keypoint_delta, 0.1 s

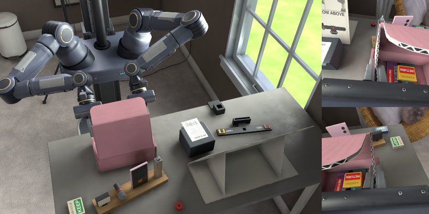R -259 1025 839, 23 61 -76, -96 1 -28, 2. L -49 1026 909, 26 61 -75, -94 -2 -34, 2. Base. Camera 1179, 1 72 69, 100 -1 0

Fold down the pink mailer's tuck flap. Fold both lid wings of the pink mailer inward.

R494532520500469478509469481 L493531518513469483504468480 B500500500
